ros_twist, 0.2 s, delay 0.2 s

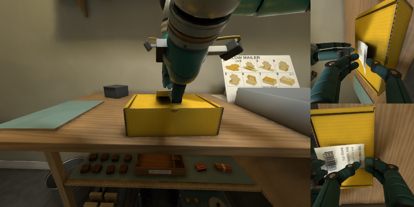R 560 -48 129, 2 0 -100, 100 3 2, 10, tips 0 -14 146, 12 13 147, -12 13 146. L 462 -43 132, 83 1 -56, -56 -1 -83, 16, tips 0 17 145, 12 -15 147, -12 -15 147. Base. Head 0 17. Camera 196 0 169, 96 0 -30, 0 -100 0

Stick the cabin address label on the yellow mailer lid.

right_twist: {linear: {x: 0.000, y: 0.000, z: 0.000}, angular: {x: 0.00, y: 0.00, z: 0.00}}
right_gripper: {position: 0.010}
right_thumb: {thumb_x: 0.000, thumb_y: 0.000, thumb_z: 0.000}
right_index: {index_x: 0.000, index_y: 0.000, index_z: 0.000}
right_middle: {middle_x: 0.000, middle_y: 0.000, middle_z: 0.000}
left_twist: {linear: {x: 0.005, y: 0.000, z: -0.003}, angular: {x: 0.00, y: 0.00, z: 0.00}}
left_gripper: {position: 0.016}
left_thumb: {thumb_x: 0.000, thumb_y: 0.000, thumb_z: 0.000}
left_index: {index_x: 0.000, index_y: 0.000, index_z: 0.000}
left_middle: {middle_x: 0.000, middle_y: 0.000, middle_z: 0.000}
cmd_vel: {linear: {x: 0.000, y: 0.000}, angular: {z: 0.00}}
head: {pan: 0.00, tilt: 0.00}
